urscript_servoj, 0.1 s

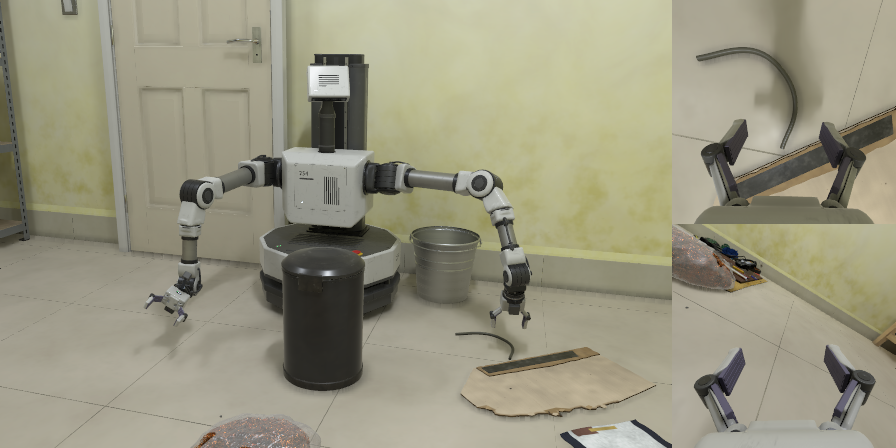R joints 91 14 85 159 -79 -28, 716 -330 174, 99 11 -8, 14 -85 50, 96. L joints 112 68 71 -49 -53 -15, 290 708 94, -35 -5 -94, -18 98 1, 88. Torso joints 11. Camera 2243 675 930, -93 -27 -25, -28 96 1
servoj([1.5940, 0.2469, 1.4796, 2.7766, -1.3826, -0.4923]) # right
rq_move(0) # right
servoj([1.9533, 1.1867, 1.2374, -0.8545, -0.9206, -0.2571]) # left
rq_move(20) # left
set_torso([0.011])

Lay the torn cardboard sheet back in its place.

servoj([1.9233, 1.1669, 1.1928, -0.7614, -0.8918, -0.4948]) # left
